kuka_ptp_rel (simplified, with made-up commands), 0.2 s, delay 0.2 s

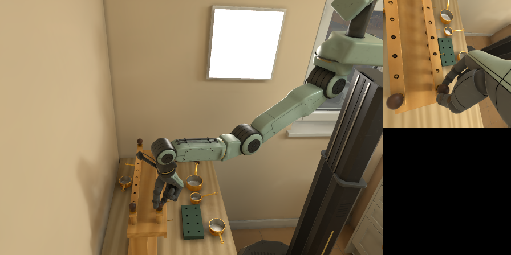R joints -30 56 46 -5 -111 151, 699 333 349, 25 37 -89, -48 -75 -45, 9, tips 24 37 148, 26 76 150, 8 54 76, -13 52 67. Torso joints 833. Base. Camera 572 1096 1147, 3 -86 -51, -100 -6 5

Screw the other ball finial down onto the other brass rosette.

PTP_REL {A1 0.04, A2 0.12, A3 -0.17, A4 0.96, A5 0.18, A6 4.08}
GRIP(10.4)
SET_thumb({thumb_x -3.4, thumb_y -10.5, thumb_z 2.1})
SET_index({index_x 0.3, index_y 9.5, index_z 2.2})
